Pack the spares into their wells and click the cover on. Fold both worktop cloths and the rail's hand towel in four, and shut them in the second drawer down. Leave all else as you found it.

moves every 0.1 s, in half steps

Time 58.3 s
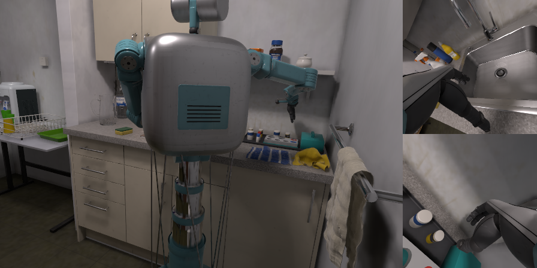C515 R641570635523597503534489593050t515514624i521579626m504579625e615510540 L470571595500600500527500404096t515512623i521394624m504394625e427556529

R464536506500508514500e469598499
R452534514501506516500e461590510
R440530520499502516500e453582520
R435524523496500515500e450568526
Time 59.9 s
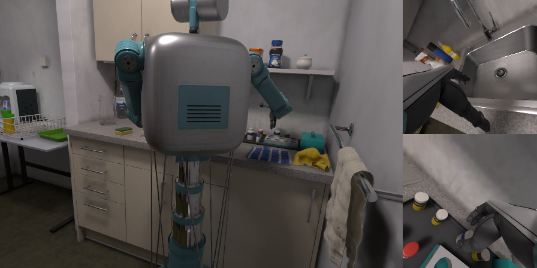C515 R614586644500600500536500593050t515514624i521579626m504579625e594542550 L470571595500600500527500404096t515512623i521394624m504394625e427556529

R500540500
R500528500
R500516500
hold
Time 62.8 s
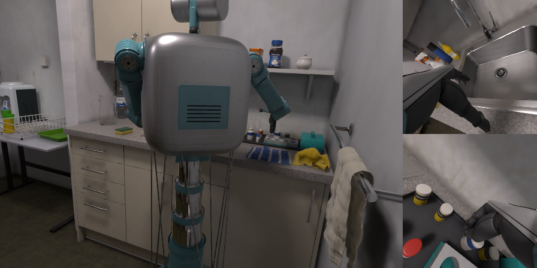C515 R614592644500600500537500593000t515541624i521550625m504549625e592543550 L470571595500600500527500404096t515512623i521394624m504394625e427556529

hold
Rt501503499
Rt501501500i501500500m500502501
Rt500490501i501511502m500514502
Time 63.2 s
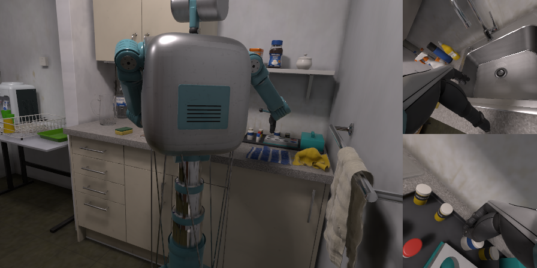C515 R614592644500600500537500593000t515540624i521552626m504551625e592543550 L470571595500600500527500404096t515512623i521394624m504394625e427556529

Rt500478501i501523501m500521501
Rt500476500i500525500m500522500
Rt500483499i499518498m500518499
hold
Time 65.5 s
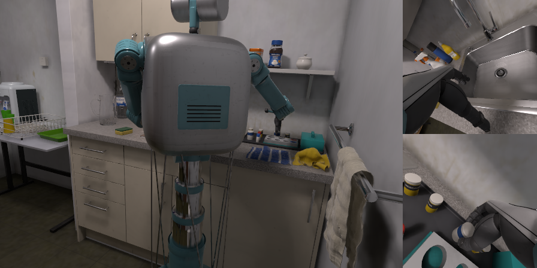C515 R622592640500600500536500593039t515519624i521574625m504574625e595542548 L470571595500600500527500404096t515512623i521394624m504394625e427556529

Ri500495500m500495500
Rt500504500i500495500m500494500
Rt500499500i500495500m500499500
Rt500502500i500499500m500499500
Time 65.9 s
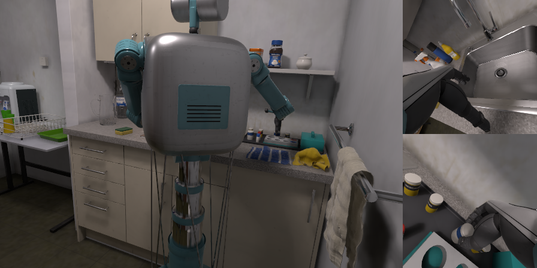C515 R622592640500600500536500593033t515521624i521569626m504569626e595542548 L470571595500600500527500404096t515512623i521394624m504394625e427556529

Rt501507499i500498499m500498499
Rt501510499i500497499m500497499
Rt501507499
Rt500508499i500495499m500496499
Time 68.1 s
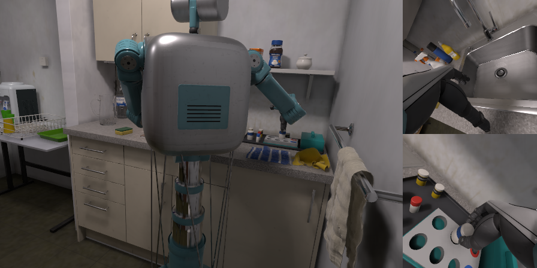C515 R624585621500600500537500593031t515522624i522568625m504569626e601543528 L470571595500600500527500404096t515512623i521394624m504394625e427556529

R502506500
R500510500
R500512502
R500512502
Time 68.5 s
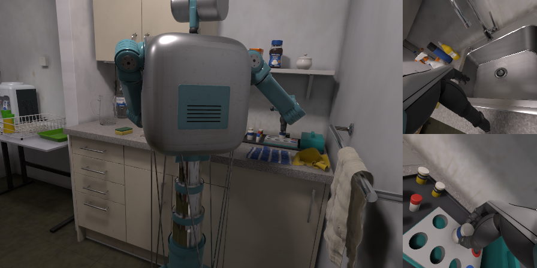C515 R624587622500600500537500593031t515522624i522568625m504569626e600544528 L470571595500600500527500404096t515512623i521394624m504394625e427556529

R500512500
R500512500
R500512500
R500512500
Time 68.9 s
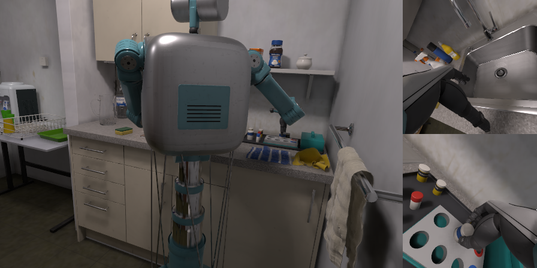C515 R624589621500600500537500593031t515522624i522568625m504569626e600544529 L470571595500600500527500404096t515512623i521394624m504394625e427556529

R500512500
R500512500
R500500500
hold
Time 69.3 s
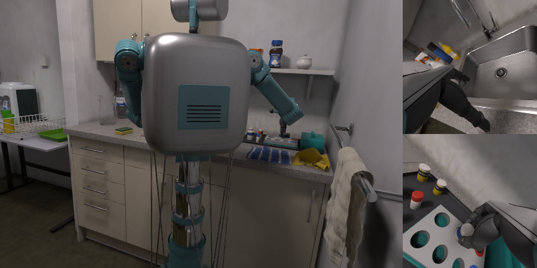C515 R624590622500600500537500593031t515522625i522568625m504569626e599545529 L470571595500600500527500404096t515512623i521394624m504394625e427556529

hold
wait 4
R500502498
hold
R500504500
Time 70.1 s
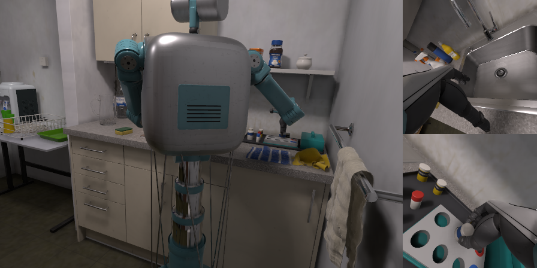C515 R624590621500600500537500593031t515522625i522568625m504569626e599545528 L470571595500600500527500404096t515512623i521394624m504394625e427556529

hold
R500504500
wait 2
R500500500t501507499i499496499m500497499
Rt500502500i500499500m500499500
Rt500499500i500501500m500501500
Rt500499500i500502500m500502500
Rt500498500i500502500m500502500
Rt500498500i500503500m500503500
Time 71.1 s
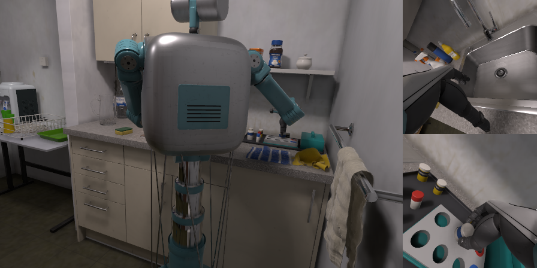C515 R624590621500600500537500593036t515520625i521570626m504571626e599544529 L470571595500600500527500404096t515512623i521394624m504394625e427556529

Rt500494500i500507500m500507500
Rt500495500i500507500m500507500
Rm500505499
Rt500499500
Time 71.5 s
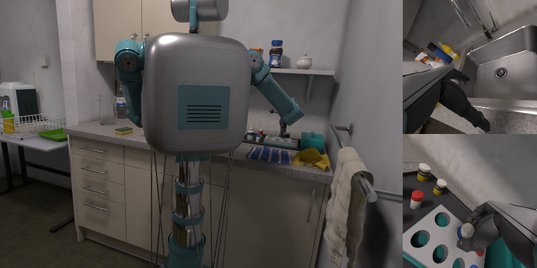C515 R624590621500600500537500593048t515515625i521578626m504579625e599545529 L470571595500600500527500404096t515512623i521394624m504394625e427556529

hold
hold
R500496500
R500486500
R496474501
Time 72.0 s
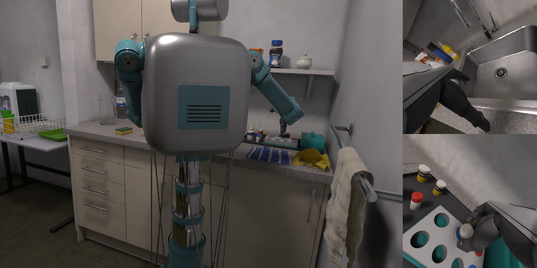C515 R624588621500600500537500593048t515515625i521578626m504579625e600544528 L470571595500600500527500404096t515512623i521394624m504394625e427556529

R479464505
R457464511
R432478517
R414494520
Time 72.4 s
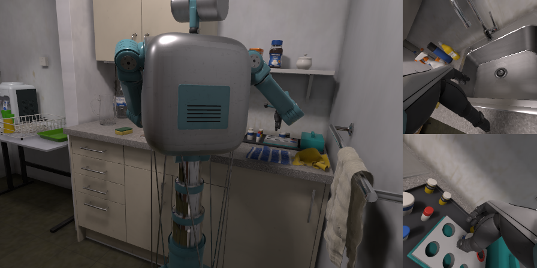C515 R613582624500600500537500593048t515515625i521578626m504579625e599544530 L470571595500600500527500404096t515512623i521394624m504394625e427556529

R406500521
R407500523
R407500523
R407500523
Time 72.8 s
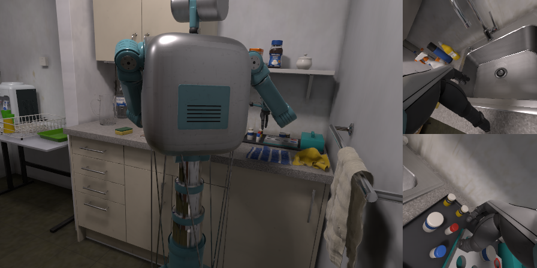C515 R593582629500600500537500593048t515515625i521578626m504579625e594549535 L470571595500600500527500404096t515512623i521394624m504394625e427556529

R406502521
R416512520500498500500
R445534513
R475550506
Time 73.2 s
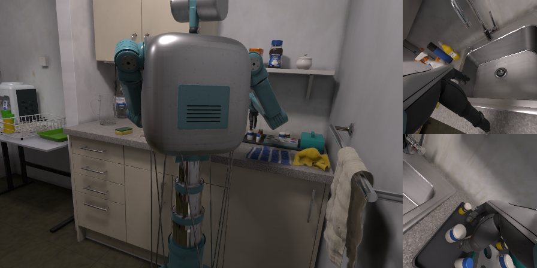C515 R579587632500600500536500593048t515515625i521578626m504579625e586553540 L470571595500600500527500404096t515512623i521394624m504394625e427556529

R492548501
R500534500
hold
hold
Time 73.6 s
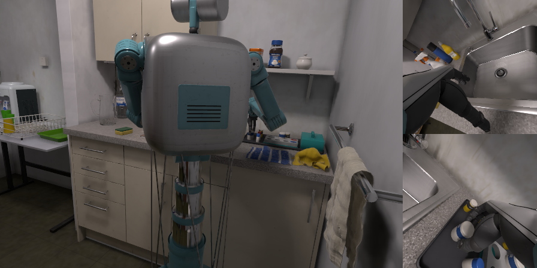C515 R578593633500600500536500593048t515515625i521578626m504579625e584555539 L470571595500600500527500404096t515512623i521394624m504394625e427556529

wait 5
Rt500505500i500496500m500496500
Rt500506500i500495500m500495500
Rt500506500i500495500m500495500
Rt500505500i500494500m500495500
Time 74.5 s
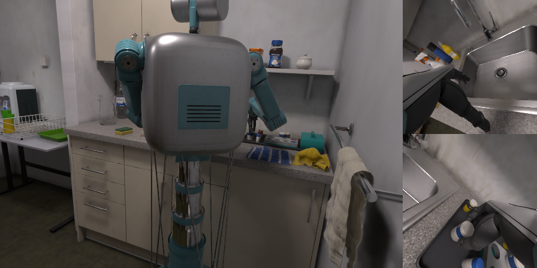C515 R578593633500600500536500593039t515520625i521573626m504574625e584555539 L470571595500600500527500404096t515512623i521394624m504394625e427556529

Rt500505500i500494500m500495500
Rt500505500i500497500m500495500
Rt500500499i500500499m500495500
Rm500495500
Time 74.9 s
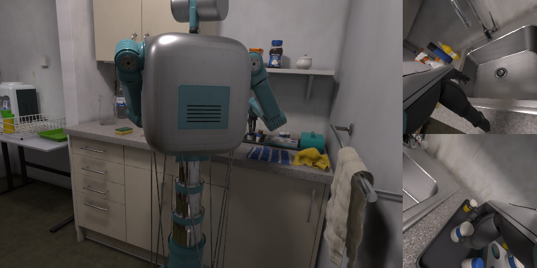C515 R578593633500600500536500593033t515522625i522571626m504569625e584555539 L470571595500600500527500404096t515512623i521394624m504394625e427556529

Rt501506499i499495499m501500500
Rt501512498i499493499m500500499
hold
Rm500498499
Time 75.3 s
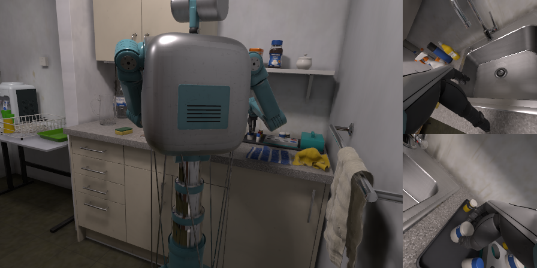C515 R578593633500600500536500593032t515523624i521570625m504569625e584555539 L470571595500600500527500404096t515512623i521394624m504394625e427556529

Ri500493499
hold
hold
R500488502
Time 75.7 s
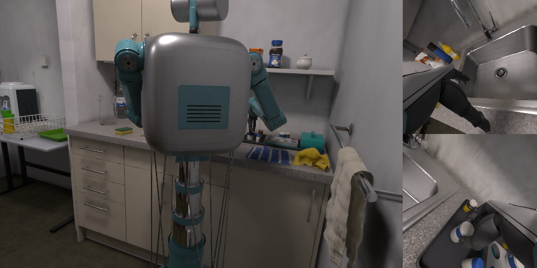C515 R578593633500600500536500593031t515523624i521570626m504569625e584555539 L470571595500600500527500404096t515512623i521394624m504394625e427556529

R500472500t501510498i500492498
R500454500t501511498
R504442499m500497499
R518440497t501512498i499492498
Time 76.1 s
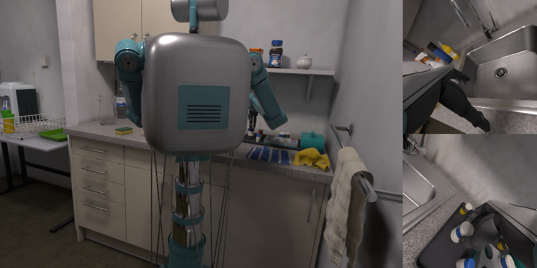C515 R579584633500600500536500593031t515523624i522570625m504569625e586553540 L470571595500600500527500404096t515512623i521394624m504394625e427556529

R534448495i499491498
R555470491
R571488489
R579500485
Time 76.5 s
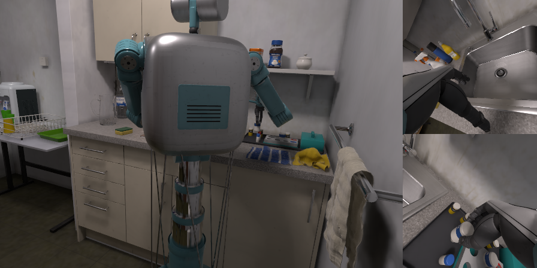C515 R587577631500600500536500593031t515523624i521570625m504569625e592549539 L470571595500600500527500404096t515512623i521394624m504394625e427556529

R581500485500502500500
R581500487
R577502488
R557520489
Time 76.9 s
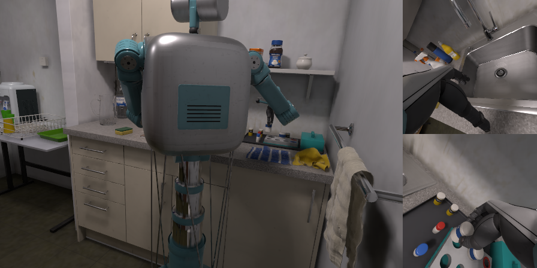C515 R606577628500600500537500593031t514523624i521570625m504569625e597546534 L470571595500600500527500404096t515512623i521394624m504394625e427556529

R535536492
R516538497
R504528499
R498516500
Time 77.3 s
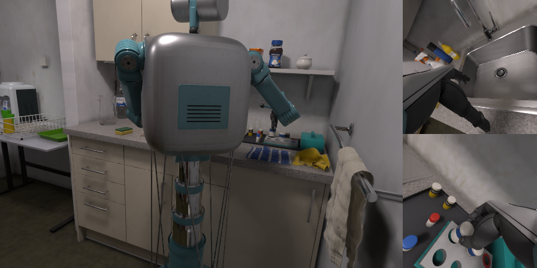C515 R611584627500600500537500593031t514523624i521570625m504569625e596547533 L470571595500600500527500404096t515512623i521394624m504394625e427556529

hold
hold
hold
R500502500
R500506500
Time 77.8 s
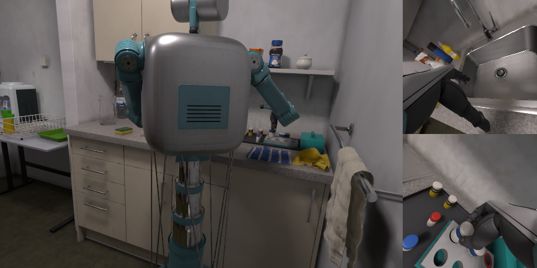C515 R611585627500600500537500593031t514523624i521570625m504569625e596547533 L470571595500600500527500404096t515512623i521394624m504394625e427556529

R498510500
R498512500502498500500
R498512500
R500512500500500500500
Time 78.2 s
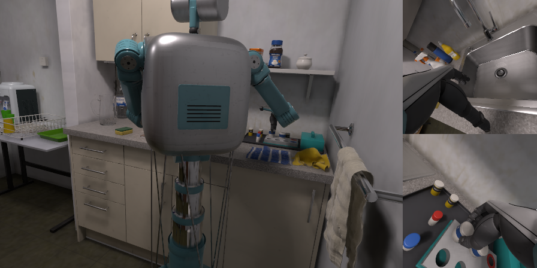C515 R610588627500600501536499593031t514523624i521570625m504569625e595548532 L470571595500600500527500404096t515512623i521394624m504394625e427556529

R500512500
R500512500
R500510500
R500510500
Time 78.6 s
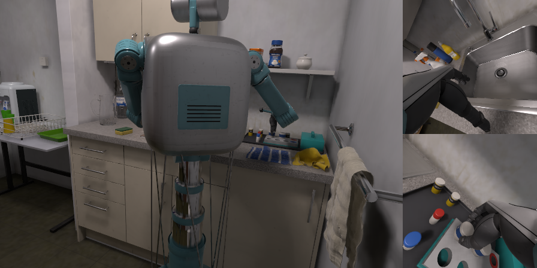C515 R610590627500600500536500593031t514523624i521570625m504569625e595548532 L470571595500600500527500404096t515512623i521394624m504394625e427556529

R500508500
R500506500
R500500500
hold
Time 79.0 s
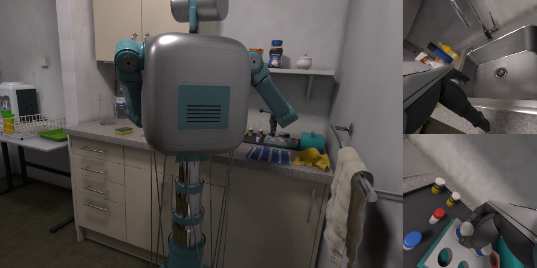C515 R610590627500600500536500593031t514523625i521570625m504569625e595549532 L470571595500600500527500404096t515512623i521394624m504394625e427556529

hold
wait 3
Rt501507499i500495499m500498500
Rt500501500i500499500m500499500
Rt500499500i500501500m500501500
